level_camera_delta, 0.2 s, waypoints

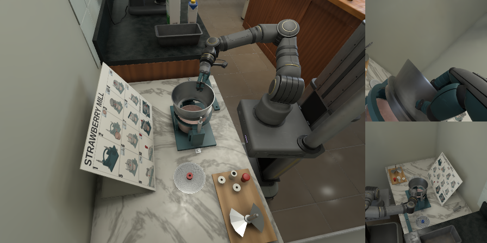R 88 501 544, -22 76 -61, -26 -65 -72, 0, tips 15 36 102, 17 45 104, 3 44 104. Base. Camera 666, 2 80 60, 100 -3 0

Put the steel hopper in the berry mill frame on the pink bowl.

R503504497498501504500t504532478i498473482m501489493 B500500500
